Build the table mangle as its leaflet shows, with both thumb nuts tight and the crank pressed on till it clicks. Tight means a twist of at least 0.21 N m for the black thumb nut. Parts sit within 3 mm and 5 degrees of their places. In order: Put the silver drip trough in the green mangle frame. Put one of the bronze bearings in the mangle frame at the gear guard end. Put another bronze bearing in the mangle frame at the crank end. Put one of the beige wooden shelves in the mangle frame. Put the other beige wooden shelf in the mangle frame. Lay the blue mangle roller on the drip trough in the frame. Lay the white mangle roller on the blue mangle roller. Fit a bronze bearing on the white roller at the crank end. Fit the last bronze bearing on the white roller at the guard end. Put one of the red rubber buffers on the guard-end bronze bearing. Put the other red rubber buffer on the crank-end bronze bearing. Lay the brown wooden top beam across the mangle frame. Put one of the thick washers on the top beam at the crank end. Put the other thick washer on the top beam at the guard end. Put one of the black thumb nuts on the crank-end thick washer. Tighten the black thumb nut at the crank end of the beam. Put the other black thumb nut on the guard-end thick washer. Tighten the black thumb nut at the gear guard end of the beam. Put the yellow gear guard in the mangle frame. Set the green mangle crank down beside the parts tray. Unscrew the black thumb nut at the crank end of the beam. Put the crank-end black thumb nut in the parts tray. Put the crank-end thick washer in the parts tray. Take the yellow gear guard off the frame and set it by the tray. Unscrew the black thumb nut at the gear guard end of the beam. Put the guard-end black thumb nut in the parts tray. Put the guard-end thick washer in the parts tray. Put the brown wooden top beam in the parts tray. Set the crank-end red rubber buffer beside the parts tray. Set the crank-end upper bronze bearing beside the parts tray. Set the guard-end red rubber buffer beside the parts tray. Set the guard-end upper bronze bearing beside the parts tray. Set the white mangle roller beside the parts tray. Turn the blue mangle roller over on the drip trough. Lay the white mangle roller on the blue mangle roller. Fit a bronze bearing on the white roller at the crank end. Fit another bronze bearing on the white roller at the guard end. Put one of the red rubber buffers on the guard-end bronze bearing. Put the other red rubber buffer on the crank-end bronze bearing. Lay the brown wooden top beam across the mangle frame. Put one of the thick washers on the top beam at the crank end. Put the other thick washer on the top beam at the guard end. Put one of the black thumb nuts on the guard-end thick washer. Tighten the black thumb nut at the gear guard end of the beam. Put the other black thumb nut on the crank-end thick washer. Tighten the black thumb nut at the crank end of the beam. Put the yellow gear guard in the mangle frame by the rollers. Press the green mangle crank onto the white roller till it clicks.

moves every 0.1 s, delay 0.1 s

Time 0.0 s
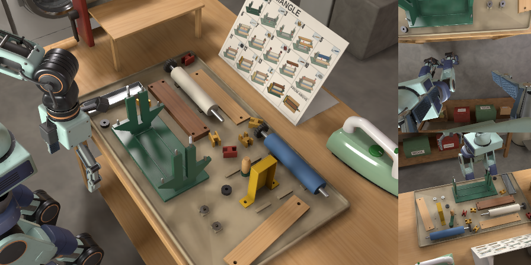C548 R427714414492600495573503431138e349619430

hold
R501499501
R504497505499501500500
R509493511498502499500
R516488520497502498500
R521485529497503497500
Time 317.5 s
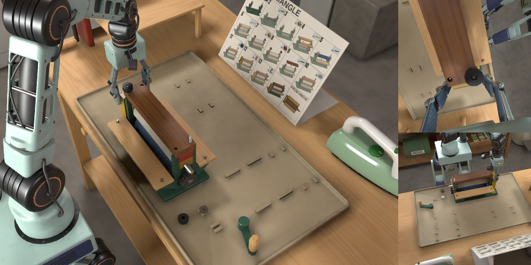C548 R448739501500600500418500443082e426623429

hold
R500500501
R500501501500500500460
R500500500500500500460
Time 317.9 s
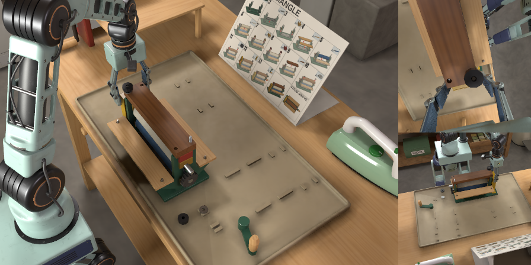C548 R448739501500600500418500443082e426623429

R500500500500500500460
R500500500500500500460
R500500500500500500460
R500500500500500500490
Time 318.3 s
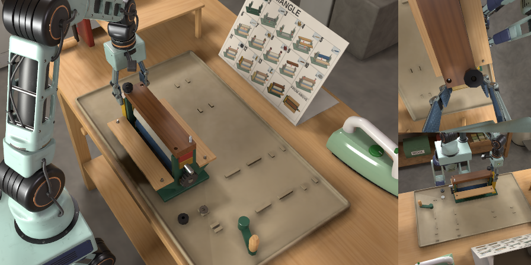C548 R447739501500600499418500443067e426623429

R500498500500500500490
R500494500500500500490
R500489501
R499486501
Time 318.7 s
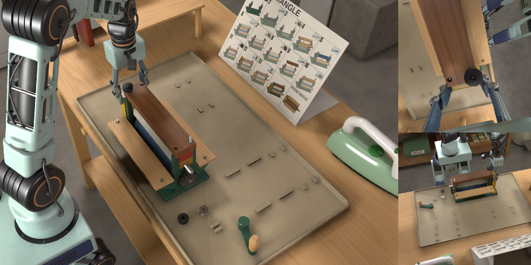C548 R447737501500600499418500443067e425622428

R494486508
R487489519
R480494528
R475500532
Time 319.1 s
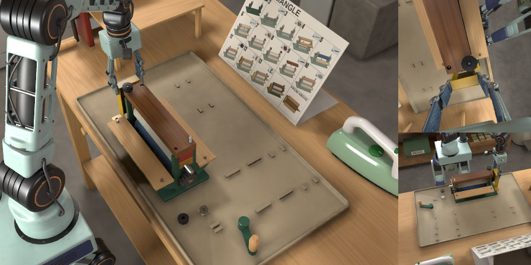C548 R441732510500600499418500443067e425623431

R471506533
R469511534
R471513532
R475513527
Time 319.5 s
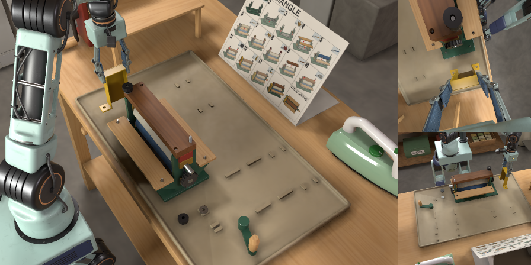C548 R430736523501600498418500443067e424629444

R480511521
R487510514
R493509508501500501500
R497507503
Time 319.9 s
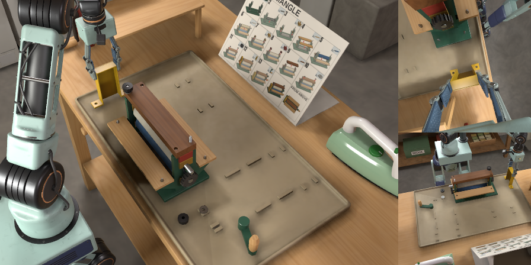C548 R423741530500600499418500443067e423633450

R499504501
R500502500
hold
hold
